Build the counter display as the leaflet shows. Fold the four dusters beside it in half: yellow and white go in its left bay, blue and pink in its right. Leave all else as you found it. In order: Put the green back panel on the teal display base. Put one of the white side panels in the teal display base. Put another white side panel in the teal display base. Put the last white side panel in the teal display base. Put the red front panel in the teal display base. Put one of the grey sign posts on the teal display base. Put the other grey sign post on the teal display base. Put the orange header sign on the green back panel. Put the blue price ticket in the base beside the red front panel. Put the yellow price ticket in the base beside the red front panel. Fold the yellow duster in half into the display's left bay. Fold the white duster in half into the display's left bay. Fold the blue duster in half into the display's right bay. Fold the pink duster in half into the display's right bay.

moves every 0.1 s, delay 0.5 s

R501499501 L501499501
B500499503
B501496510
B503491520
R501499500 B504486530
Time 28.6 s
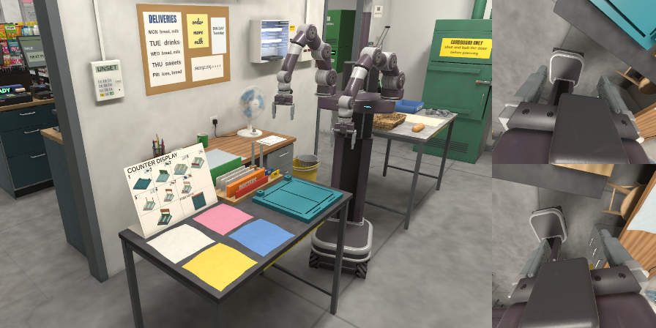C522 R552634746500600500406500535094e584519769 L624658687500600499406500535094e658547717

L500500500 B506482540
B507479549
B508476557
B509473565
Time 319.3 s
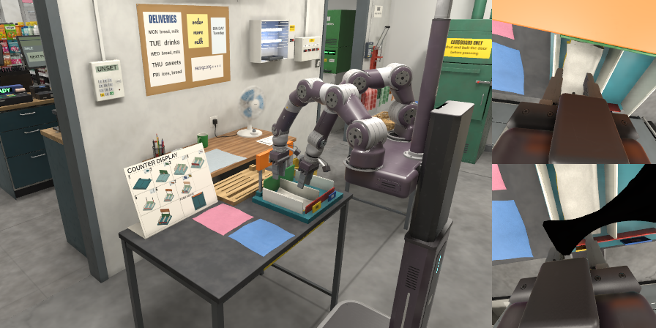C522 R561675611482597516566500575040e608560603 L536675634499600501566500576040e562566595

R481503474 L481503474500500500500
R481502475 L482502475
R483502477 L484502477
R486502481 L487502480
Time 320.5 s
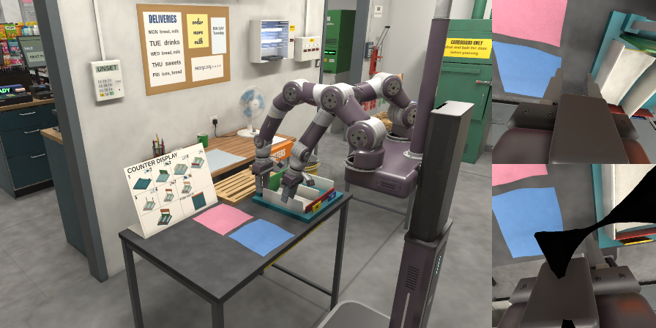C522 R541679585482597516566500575040e597572588 L516679607499600501566500576040e548565580

hold
hold
L502499501
hold
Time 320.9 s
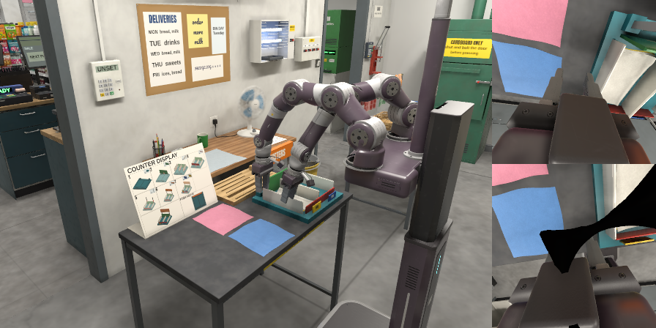C522 R541679585482597516566500575040e596571587 L516679607499600501566500576040e548565580

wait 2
B499504500
B495514500
B490529499
B486542499
B483550500
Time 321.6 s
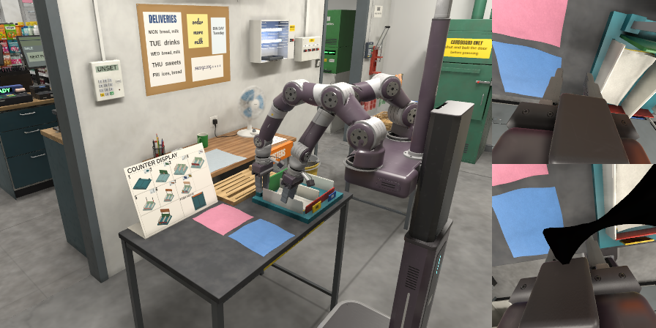C522 R541679585481597516566500575040e596571587 L516679608499600501566500576040e548565580

B482552500
B483548499
R502499503500500500500 B487538499
B491525500
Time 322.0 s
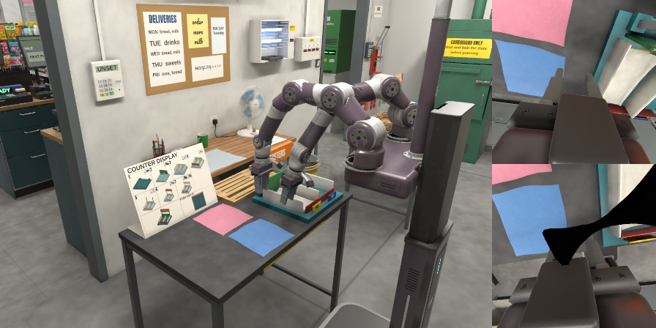C522 R539679581481597515566501575040e594571582 L514679603499600500566501576040e545565575

hold
hold
B500500500
R501503500 L501503500
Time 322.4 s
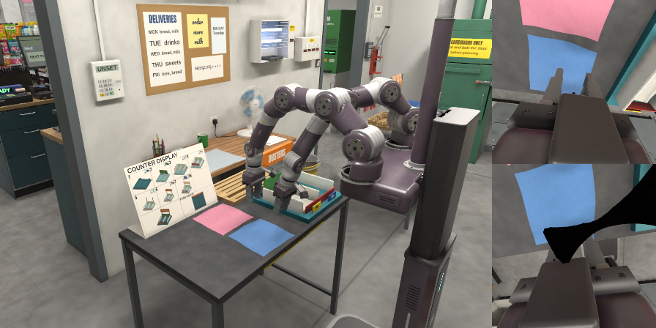C522 R530679558482597517566500575040e585571561 L505679580499600501566499575040e537565554

R499507495 L500507496
R499514495500501500500 L500515496500501500500
R501521498500502500500 L501522500500502500500
R502527499499503500500 L502527502500503501500
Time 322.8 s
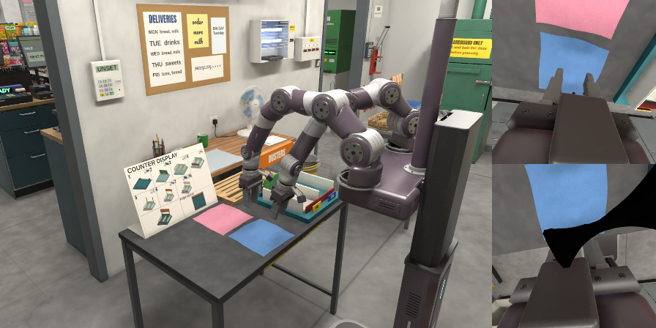C522 R528679553482597516566500575040e583570555 L503679575499600501566500575040e535565548

R501529499499503500500 L503530501500503501500
R501530498499503501500 L503532500500503501500
R500530497 L502532499
R501525497500501500500 L502526500500502500500
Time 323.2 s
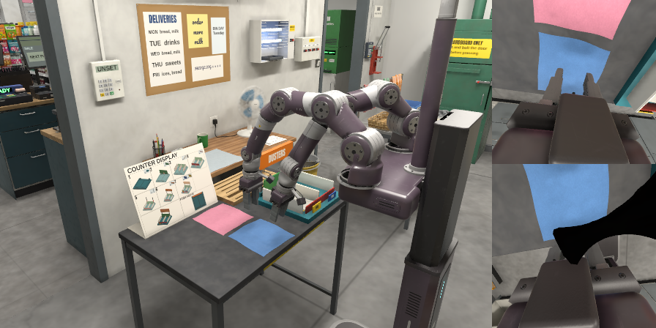C522 R527682552482597516567500575040e582574554 L503683574499600501566500575040e534568548

R501519499500501500500 L502520500
R502514500 L501515500
R502512500 L501512500
R502508500 L501508500
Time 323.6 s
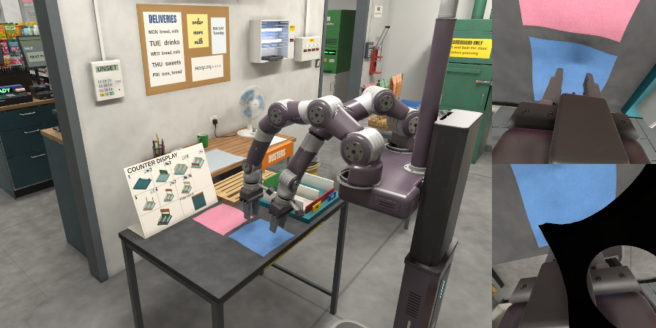C522 R527695551483597516570500571040e579585553 L503696575499600500569501572040e532579550

R501504500 L501504500
R501501500 L501501500
hold
hold
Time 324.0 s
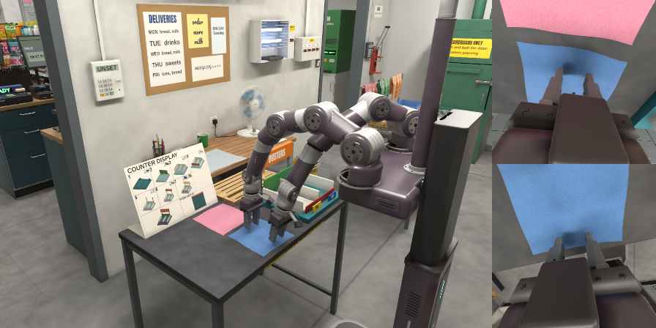C522 R527704551483597517571500570040e579594552 L503706575499600500571501571040e531588551

R501500500 L502500500
R500501499 L501502500
R500502499 L501502500501500501500
R500502499499500499500 L501502499
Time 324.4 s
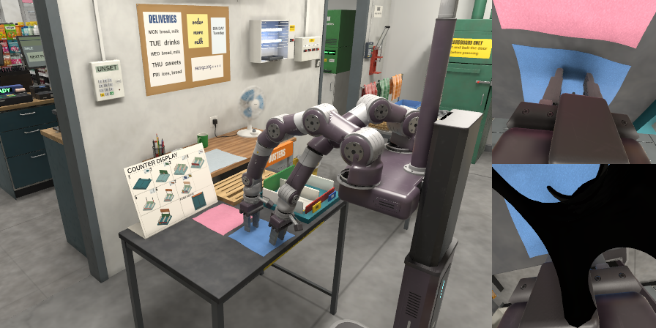C522 R527707550483597516571500570040e579597552 L503709575499600500571501571040e531591551

R500502499 L501502499
R500502499
L501501500
hold
hold
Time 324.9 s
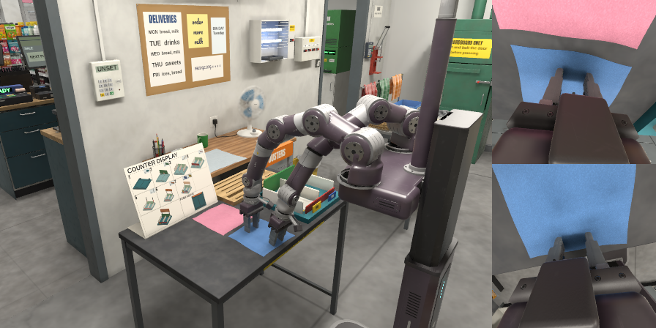C522 R527707550483597516571500571040e579598552 L503710575498600501571500571040e531592551

R501500500500500500490 L501501500500500500491
R501500500500500500490 L501501500500500500490
hold
R502500500500500500503 L501501500500500501503
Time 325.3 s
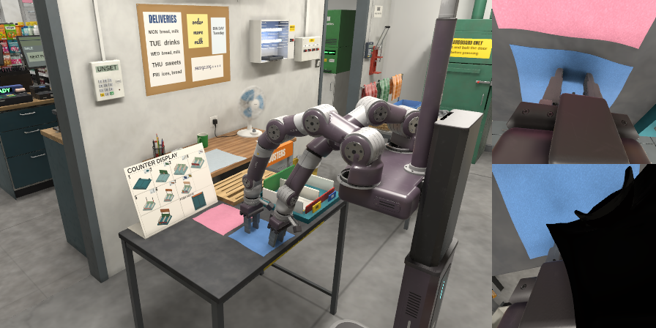C522 R526708550484597516571500571040e578599552 L503710575498600501571500571040e531592551

R502500500500500500496 L501501500500500501496
hold
hold
hold
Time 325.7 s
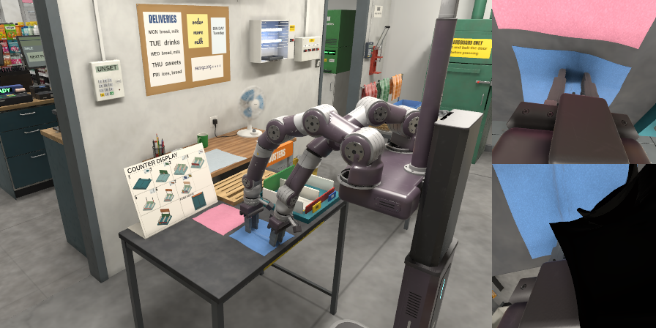C522 R526708550484597516571500571031e578599552 L503710575499600501571500571031e531592551

R501500500500500500493 L501501499500500500492
hold
hold
hold
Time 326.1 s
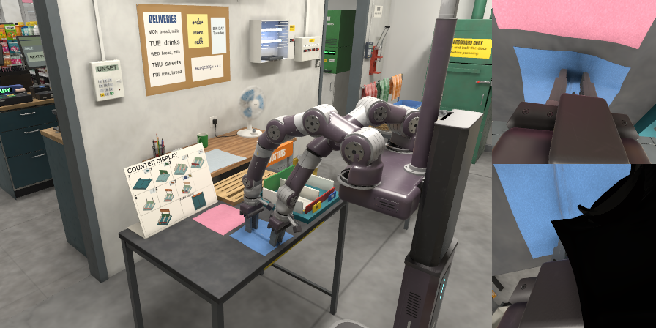C522 R526708550484597516571500571027e578599552 L503710575498600501570500571027e531592551

R501500501500500500494 L501501500500500500495
hold
hold
hold
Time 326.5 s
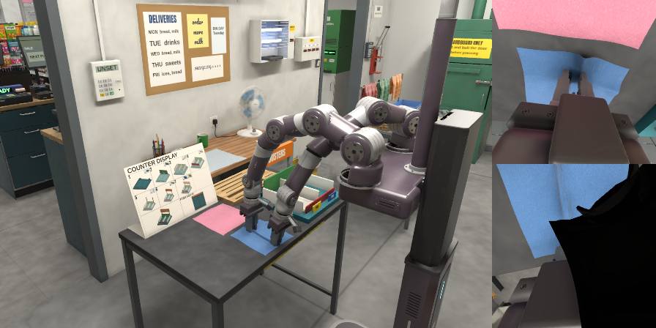C522 R526708550484598516571500571020e578599552 L503710575498600501570500571020e531592551

R501500500500500501495 L501501500500500500494
hold
hold
hold
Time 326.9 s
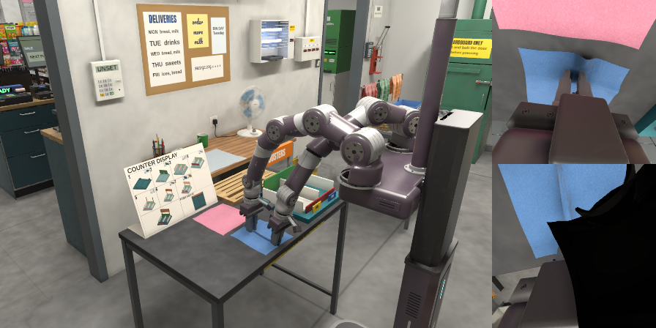C522 R526708550484598516571500570014e578599552 L503710575498600501570500571015e530592551

R502500500500500500495 L502501500500500500495
R502500500500500500495
hold
hold
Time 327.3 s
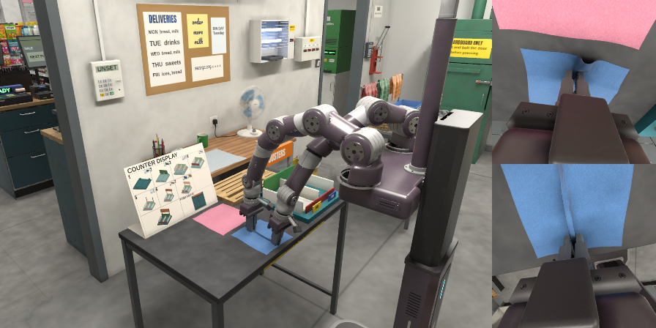C522 R526708550484597516571501571010e578599552 L503710575498600501570500571009e530592551

hold
hold
hold
hold
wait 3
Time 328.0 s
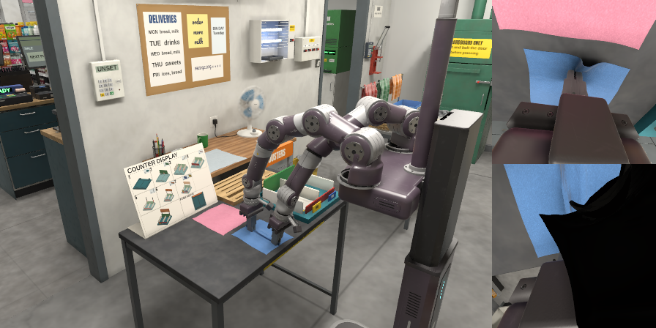C522 R526708550484597516571501571008e578599552 L503710575498600501570500571002e530592551

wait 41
R501499501 L502499500
R501497501 L502498500
R502493500 L501494500
R502490500 L501490500
R501488500 L501487500
R501487500 L502486500
R501486500 L501486500
R501486500 L501487501
R501487500 L501488500
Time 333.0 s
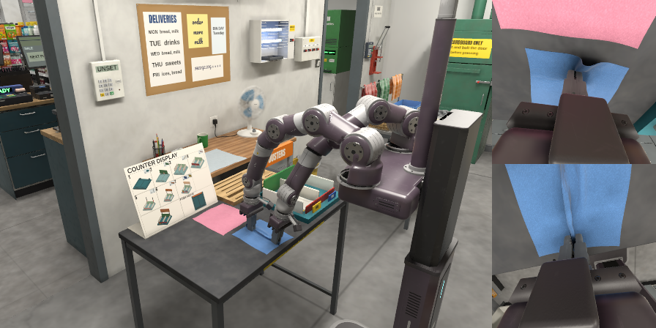C522 R526707550484597516571501571008e578597552 L503709575499600501570500571002e531591551

R501489500 L501489500
R502492500 L502492500
R501495500 L502494500
L501497500
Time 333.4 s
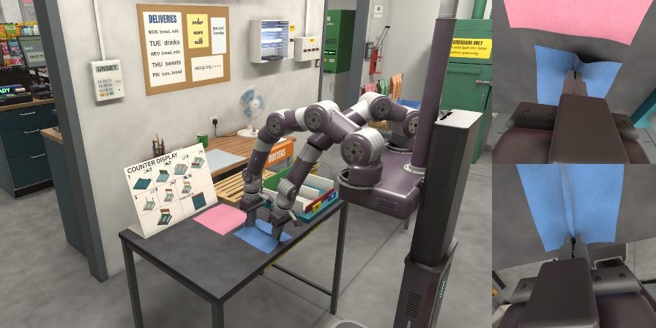C522 R526701550484597516571501571008e578592552 L503703575498600501570500571002e531586551

hold
hold
hold
hold
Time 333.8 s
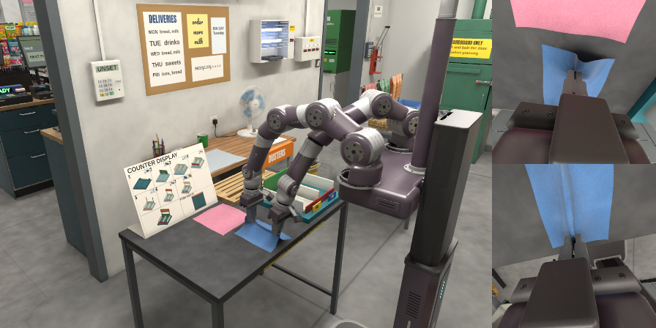C522 R526698550484597516571501571008e579588552 L503700575498600501570500571002e531582550

R502496500 L502497500
R502494500 L502494500
R501489500 L501489500
R501486500 L501485500
R501482500 L501482500
R501479500 L501480500
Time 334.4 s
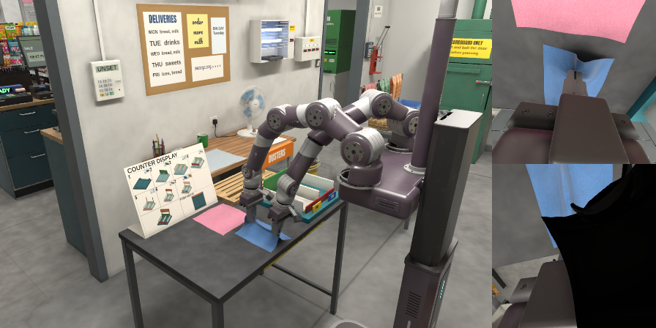C522 R526697550484597516571500571008e579588552 L503699575499600501570500571002e531582550

R502478501 L501479500
R502479502 L501479501
R503478503 L502478502
R504476503500499499500 L503477503
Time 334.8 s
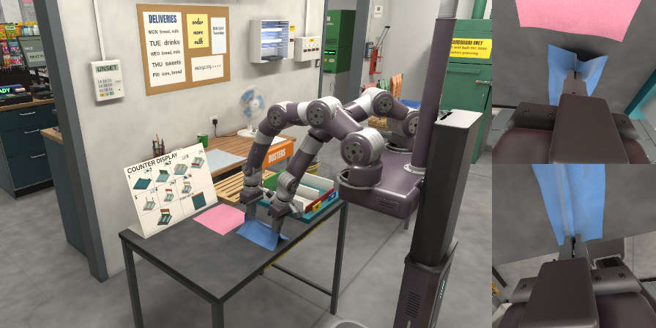C522 R526693550484597516571501571008e579585552 L503695575498600501570500571002e532579550

R506475505500498499500 L505475503500498500500
R508474507501498500500 L506473505500497500500
R509473509501498500500 L507472506499497500500
R509473509500497500500 L507473507499497500500
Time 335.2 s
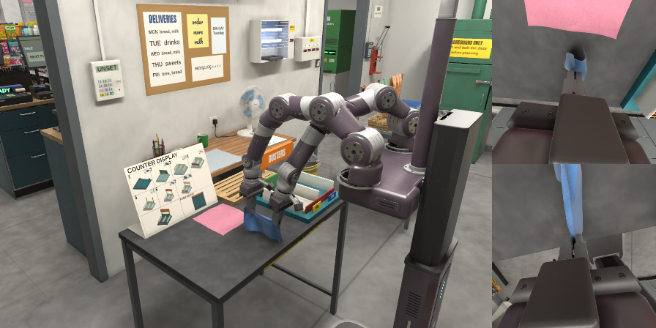C522 R526685550483597515571501571008e581577553 L503687575498600501570500571002e533571549

R508476508500497500500 L506476506500498500500
R507479507 L505479505500498500500
R505485505500499499500 L504484504
R504491503 L503490503500499500500
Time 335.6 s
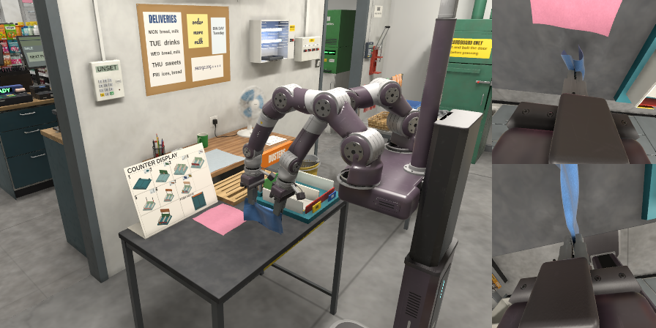C522 R528675552484597515569500572008e583567555 L504677576498600502569500573002e536563548

R503496502
L502498500
R501499500
hold
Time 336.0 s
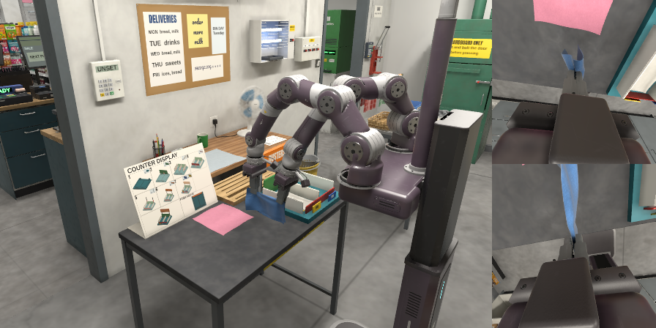C522 R532665556483597515566500575008e588558557 L507667579498600501566501575002e540556547

hold
L501499500
hold
hold
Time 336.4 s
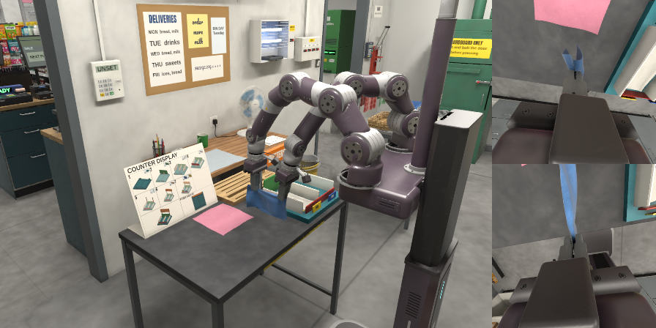C522 R532662557484598515566500575008e588556558 L507664579498600501565500576002e541554547

hold
hold
hold
hold
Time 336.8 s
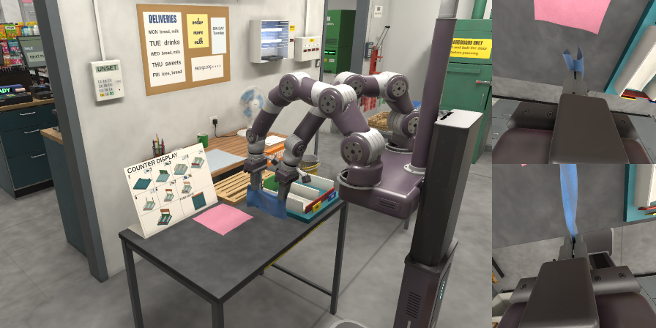C522 R532662556484598515566500575008e588556558 L507664579498600501565500576002e541554547

hold
hold
hold
hold
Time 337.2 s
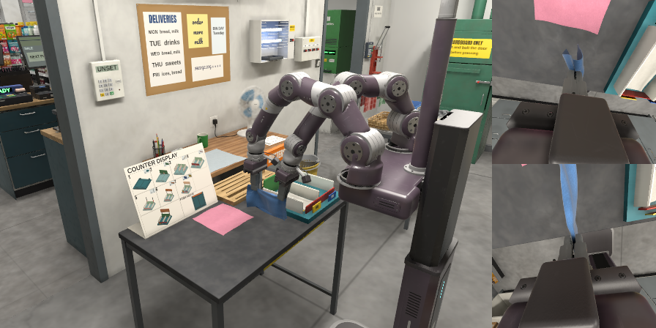C522 R532662556484598515566500575008e588556558 L507664579498600501565500576002e541554547

B501494500
B503482500
R502499502500500501500 B505469500
B506458500
B507449500
